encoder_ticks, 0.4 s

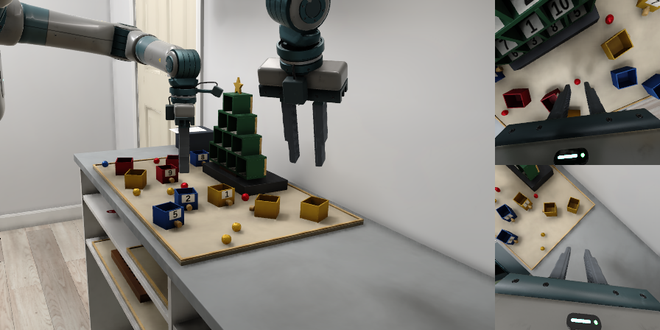R joints -29 138 -8 113 -31 20 -40, 562 -439 207, 31 22 -93, 58 -82 0, 34. L joints 82 21 -96 107 -100 84 67, 531 28 73, 0 0 -100, -34 -94 0, 34. Torso joints 698. Base. Camera 85 -1043 395, 49 83 -26, 86 -50 3
1723,3623,1955,3337,1695,2275,1597,34,2986,2285,954,3265,915,3000,2809,34,698,0,0,2048

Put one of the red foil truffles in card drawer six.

1723,3623,1955,3337,1695,2275,1597,34,2971,2282,945,3253,898,2988,2804,34,698,0,0,2048
